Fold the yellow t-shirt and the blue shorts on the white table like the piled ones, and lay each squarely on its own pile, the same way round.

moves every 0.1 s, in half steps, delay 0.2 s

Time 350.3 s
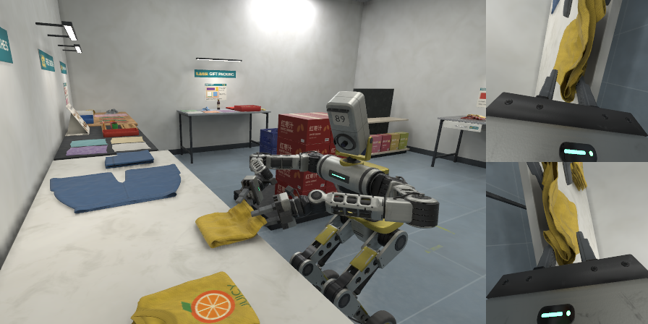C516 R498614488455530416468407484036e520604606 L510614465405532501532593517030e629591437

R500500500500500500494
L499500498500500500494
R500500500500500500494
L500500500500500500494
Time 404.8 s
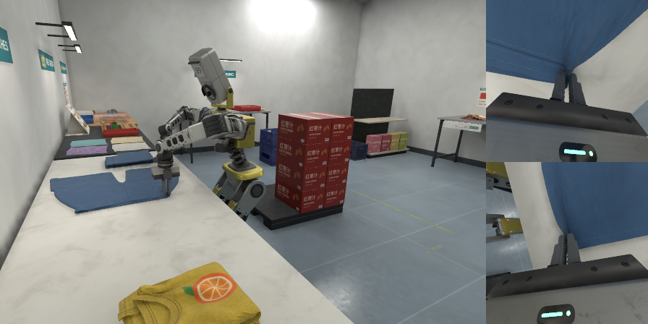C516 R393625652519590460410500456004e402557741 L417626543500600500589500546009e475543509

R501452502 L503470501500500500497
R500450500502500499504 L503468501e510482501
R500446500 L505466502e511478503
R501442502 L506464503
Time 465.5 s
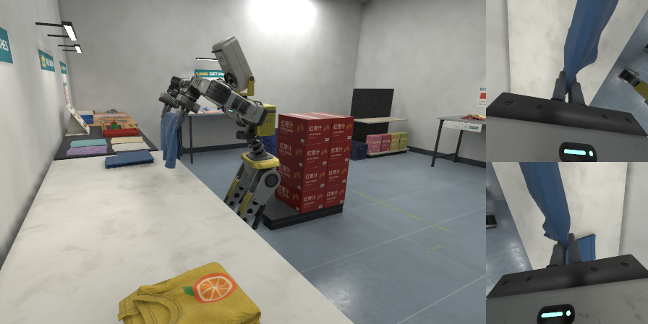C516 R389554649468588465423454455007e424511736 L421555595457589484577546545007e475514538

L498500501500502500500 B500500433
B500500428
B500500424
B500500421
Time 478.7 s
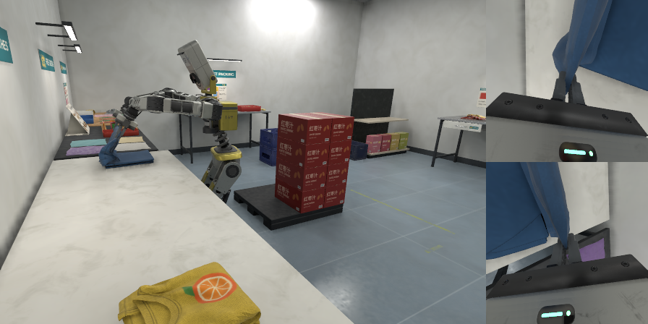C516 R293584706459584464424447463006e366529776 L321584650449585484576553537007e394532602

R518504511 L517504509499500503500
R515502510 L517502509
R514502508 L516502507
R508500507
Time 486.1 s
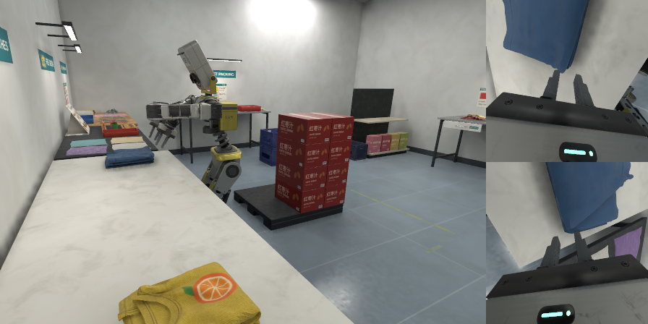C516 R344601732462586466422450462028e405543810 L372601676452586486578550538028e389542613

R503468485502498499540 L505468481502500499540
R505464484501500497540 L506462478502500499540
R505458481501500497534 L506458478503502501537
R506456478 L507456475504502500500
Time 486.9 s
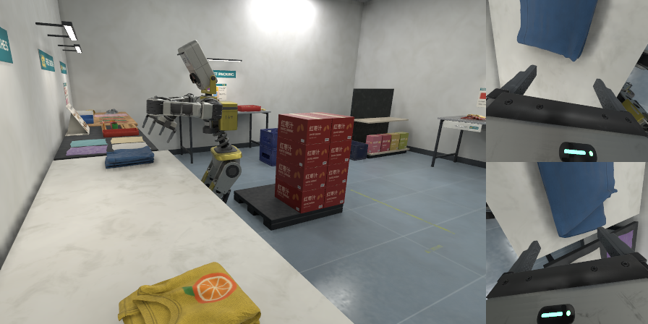C516 R345587726464587466421452461110e399540808 L374587668452587489578548539110e393535602

R506446474503498496500e471468482 L508448470
R504448475e473468481 L508448470503500498500
R503450477502500499500 L509450472504500500500
R506454478501500497500 L509454474
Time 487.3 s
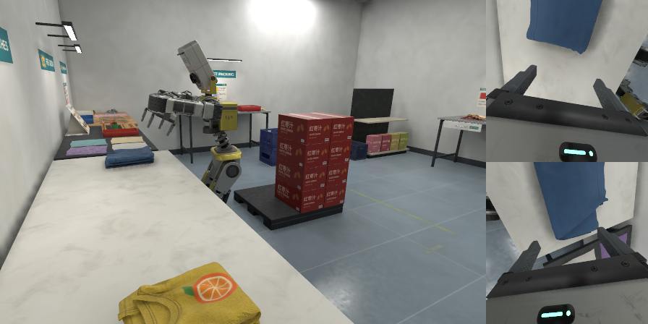C516 R347574720466588467421454460110e393535805 L376574661453588492579546540110e399530594

R505458481501500497500 L507458475502500499500
R504462482 L506462478502502499500
R503468485 L504468482
R502472487 L504474486502500499500
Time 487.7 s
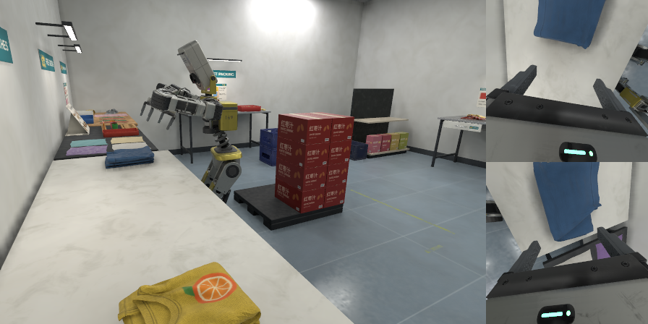C516 R348564715467589468420456460110e388530801 L378564655453588495580545541110e404526588

R501484493 L502484492
hold
R500500500
hold
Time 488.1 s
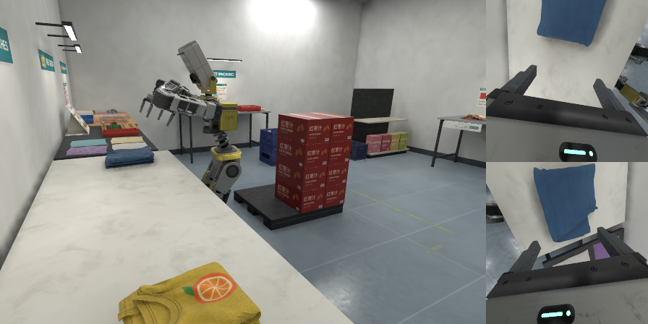C516 R348560713467589468420456460110e386527798 L379560653454589496580544541110e408524584

hold
hold
hold
hold
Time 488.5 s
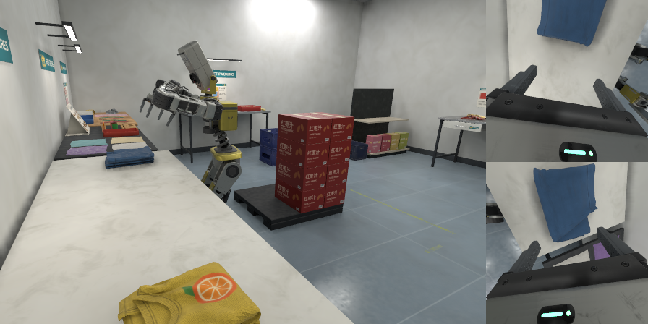C516 R348560713467589468420456460110e386527798 L379560653454589496580544541110e408524584

hold
hold
hold
hold
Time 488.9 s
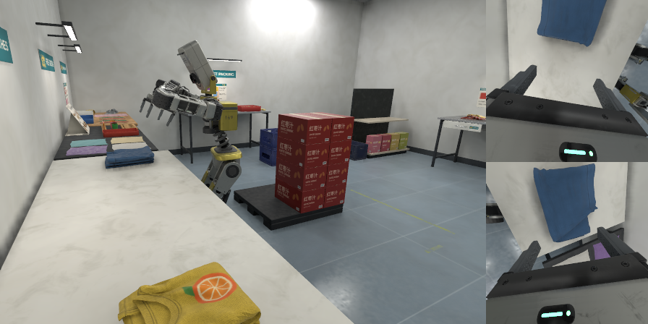C516 R348560713467589468420456460110e386527798 L379560653454589496580544541110e408524584

done
